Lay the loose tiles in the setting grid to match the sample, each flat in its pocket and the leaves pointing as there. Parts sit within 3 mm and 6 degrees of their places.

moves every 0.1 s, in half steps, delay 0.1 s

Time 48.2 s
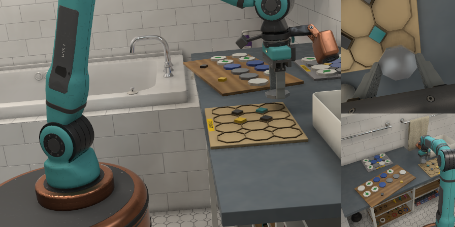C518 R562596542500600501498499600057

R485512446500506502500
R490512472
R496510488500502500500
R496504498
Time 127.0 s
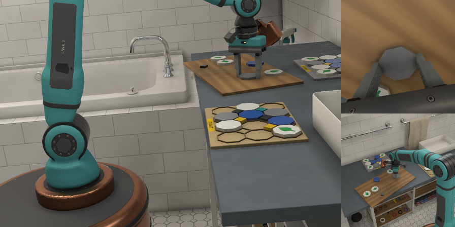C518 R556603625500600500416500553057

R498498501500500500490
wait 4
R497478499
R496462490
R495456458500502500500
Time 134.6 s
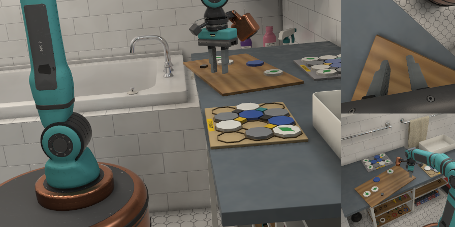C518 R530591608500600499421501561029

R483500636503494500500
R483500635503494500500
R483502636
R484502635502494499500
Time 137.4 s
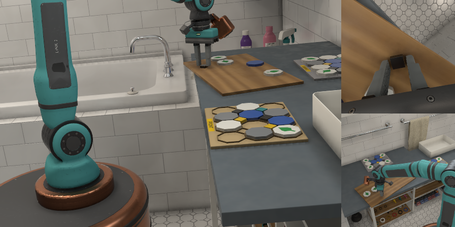C518 R522602675500600500414500552029

hold
R499498498500500500471
hold
hold
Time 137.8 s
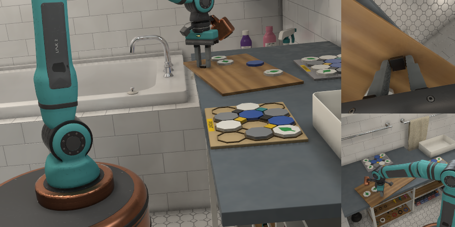C518 R522603674500600500414500552021

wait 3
R498478497
R498462489500502500500
R501456455500508500500
R506466417500516500500
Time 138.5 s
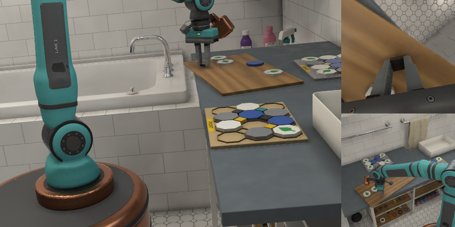C518 R522599673500600500415500552021

R509478386500526500500
R509486374500534500500
R510490368500540500500
R509492367499540498500
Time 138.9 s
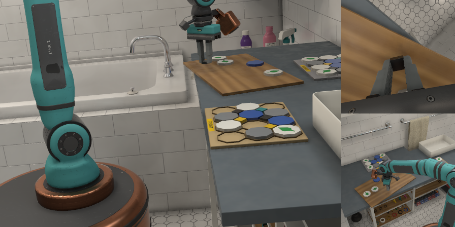C518 R524595654500600501425499566021

R508492369497542500500
R509494369497542500500
R511494370497542500500
R509496369498540499500
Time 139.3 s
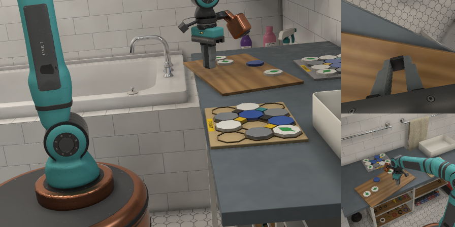C518 R526594630500600501445499583021

R508496369498540499500
R508496369498540499500
R511496369497542501500
R510498369497542501500
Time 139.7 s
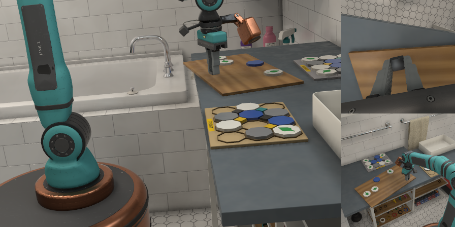C518 R528594607500600501468499595021

R510498369498542501500
R508500368496540499500
R510500368496540499500
R509500368498542500500
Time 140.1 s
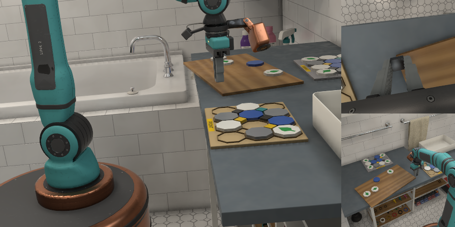C518 R530594583500600501493499600021

R511500368498542500500
R508500370498542500500
R509500368498540500500
R509502369498540500500
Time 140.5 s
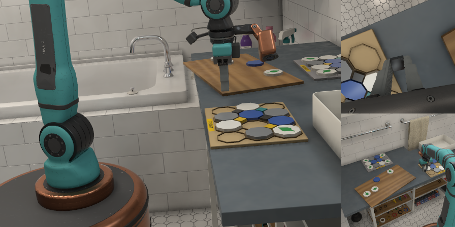C518 R532594560500600501519499598021

R509502369498540500500
R509504370498542501500
R510506371498542501500
R509506371498542501500
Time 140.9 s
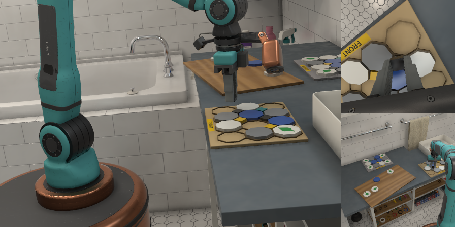C518 R534595536500600501544499590021

R509508380497540499500
R507510393497540499500
R506512418497534500500
R504510441498526501500
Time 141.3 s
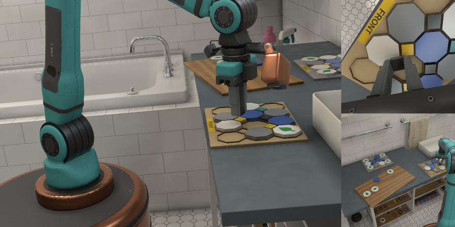C518 R535597515500600501565499576021

R500510467499514501500
R499508484
R499506496499502499500
hold
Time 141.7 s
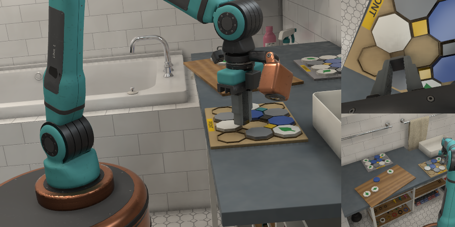C518 R536599509500600500571500570021

hold
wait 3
R497496503
hold
hold
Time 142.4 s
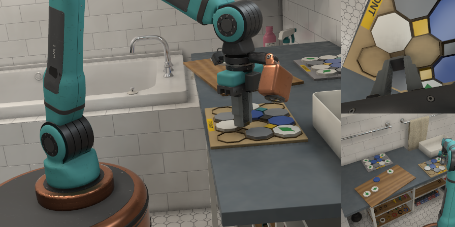C518 R536599509500600500572500570021

hold
R499508501
R499516501
R499518501
R499512501
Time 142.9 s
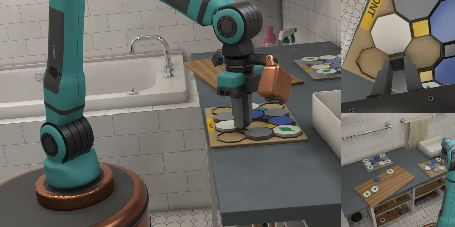C518 R536601509500600500572500570021

R497506500
R497502500500500500514
hold
hold
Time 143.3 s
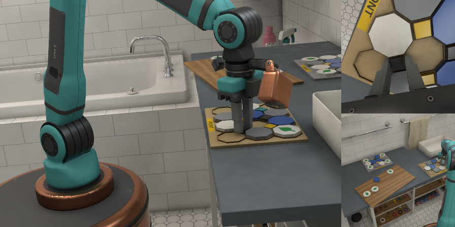C518 R536603509500600500572500570035

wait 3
R499480504
R499462516
R501454548500502500500
R501458585500504500508
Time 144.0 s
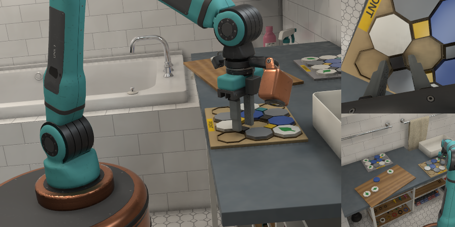C518 R536599511500600500572500570035

R504470615500508500500
R502476629500510500514
R502482633500512500500
R502486633500512500508
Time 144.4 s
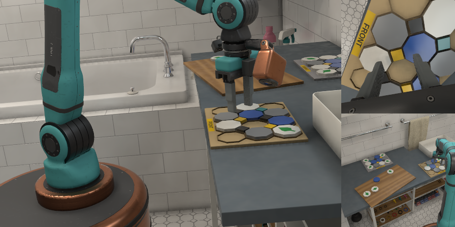C518 R537594528500600500575500567050

R503488634501512498500
R503490635501512498507
R503490635503514500500
R504492634503514500500
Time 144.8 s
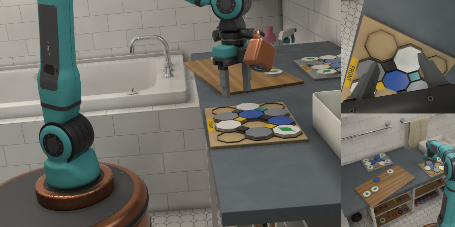C518 R537592555500600499580500560065

R504494634502512501500
R503494636500512500500
R503494636501512498500
R504494635503512499500
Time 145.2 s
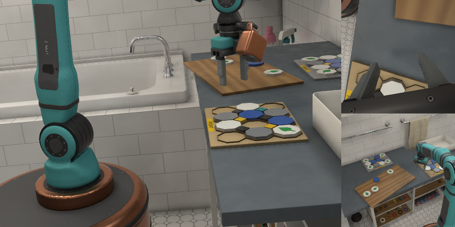C518 R538591579500600499585501553065

R502496635503512499500
R505496635502512501500
R504498635500512500500
R504498636503512499500
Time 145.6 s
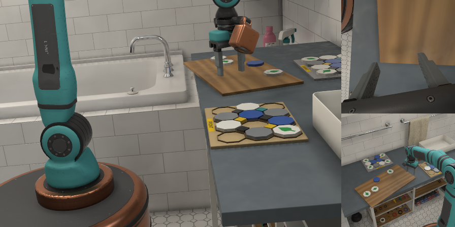C518 R539591603500600499588500547065

R503498636503512499500
R504498635503512499500
R504500634502512501500
R506500636502512501500
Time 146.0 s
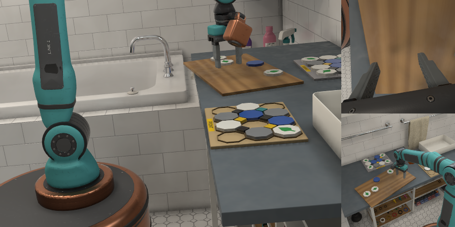C518 R540591628500600499592500540065

R505502634502514501500
R505502635502514501500
R504504634502512501500
R505506635503512499500
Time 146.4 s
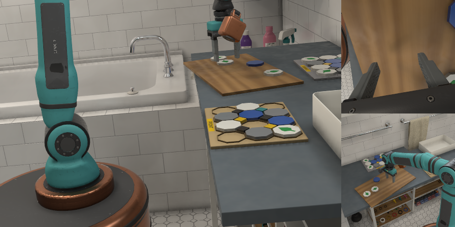C518 R541592649500600499594500533065

R504508632503512499500
R505508623502512501500
R504510599502510501500
R502512571502508501500
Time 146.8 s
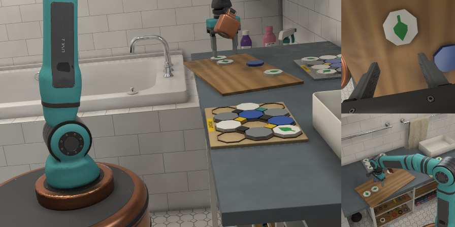C518 R542593675500600499597500525065

R500512541
R502512519
hold
R500502500
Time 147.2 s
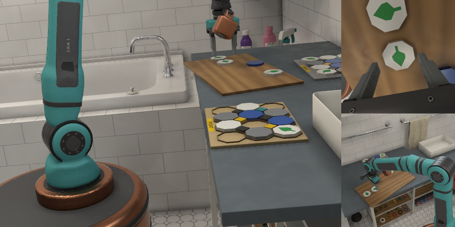C518 R542596682500600500598500522065

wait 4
R498498498
hold
hold
hold
R499514496
R499530496
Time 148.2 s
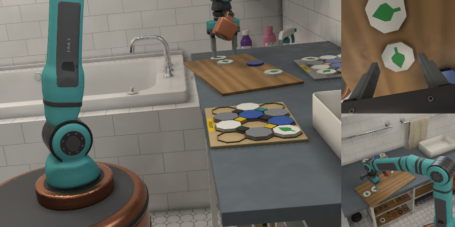C518 R542596682500600500598500522065

R499536496
R498528498
R498516498
R498506500
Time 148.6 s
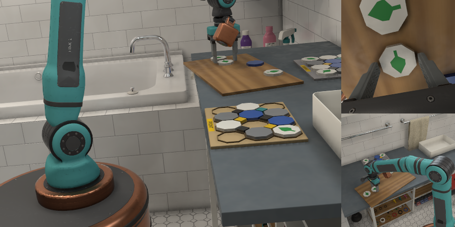C518 R542602682500600500598500522065

hold
R500498500500500500460
R500498498500500500460
R498498498500500500460
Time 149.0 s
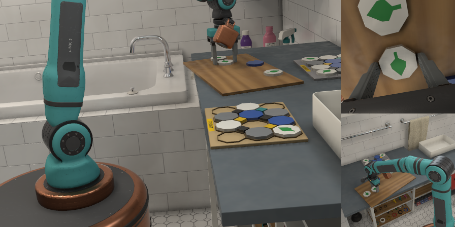C518 R542603682500600500598500522058

R498498500500500500490
R498498500500500500490
R498498500500500500490
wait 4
R498478498
R498462489
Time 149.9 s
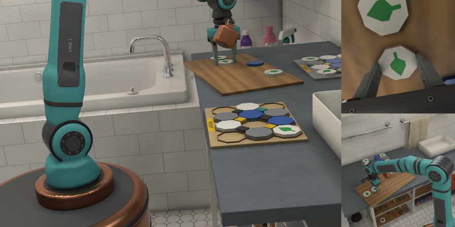C518 R542602682500600500598500522057

R494456455500498500500
R491464416500494500500
R488474384500490498500
R487482369500486500500
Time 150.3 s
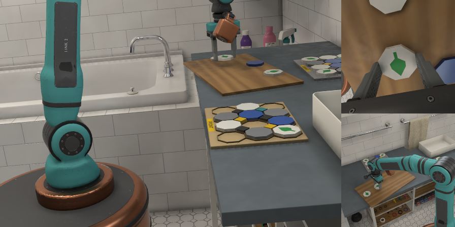C518 R541596670500600501597500525057

R484488365498486499500
R484492364498484499500
R483492364498484499500
R484492363498484499500
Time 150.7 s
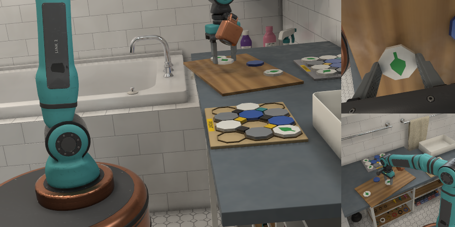C518 R539594645500600501594500535057

R485494364498484499500
R486496365498484499500
R485498365498484499500
R484498364498484499500
